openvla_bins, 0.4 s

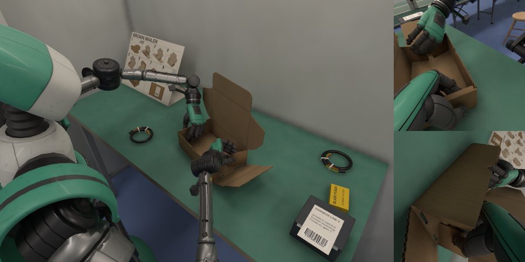R 125 97 851, 79 19 58, -44 -47 76, 0, tips 16 41 123, 21 54 125, 3 51 125, -12 49 121, -28 50 109. L -44 23 976, -36 83 43, -51 -56 65, 4, tips 16 -39 122, 22 -57 124, 5 -58 124, -12 -58 121, -28 -60 109. Base. Camera 668, -5 -77 -63

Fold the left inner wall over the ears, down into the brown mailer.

128 128 128 128 128 128 0 127 128 127 128 127 127 127 130 129 128 128 128 128 128 128 128 127 127 132 134 122 1 129 128 129 128 130 127 128 131 127 128 129 127 128 129 128 128 128 128
